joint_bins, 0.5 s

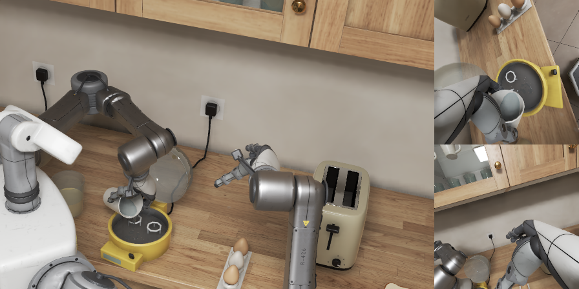R joints 57 37 2 111 -96 87 -123, 511 -63 1328, -19 78 -60, 93 34 16, 104, tips 9 -10 133, 25 112 135, 7 113 135, -11 113 131. L joints 72 61 -62 133 -102 114 -118, 377 245 1036, -40 53 -75, -86 7 50, 61, tips 12 -13 134, 25 -90 135, 6 -91 136, -11 -87 131. Torso joints 750. Camera -181 -1034 2172, 46 70 -55, 86 -50 8

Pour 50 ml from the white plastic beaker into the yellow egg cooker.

128 128 128 128 128 128 128 255 128 128 128 128 128 128 128 128 128 128 128 128 142 121 106 124 129 128 134 114 127 128 128 128 128 128 128 128 128 128 128 128 128
